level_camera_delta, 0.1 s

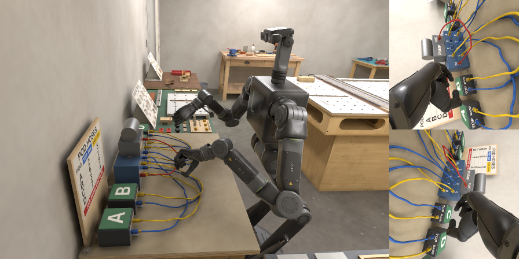R -76 602 1322, -65 71 26, -38 -1 -92, 12, tips 17 28 106, 17 67 108, 7 43 74, -10 40 66, -22 39 60. L -40 615 862, -62 70 -36, 53 3 -85, 13, tips 17 -27 106, 17 -67 108, 6 -44 74, -10 -40 66, -21 -39 60. Base. Camera 784, 2 43 90, 100 -5 0

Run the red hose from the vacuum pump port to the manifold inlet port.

R510517525500506498501t500500500i500500500m500500500r500500500l500500500 L514505484499495496501t500500500i500500500m500500500r500500500l500500499 B500500500
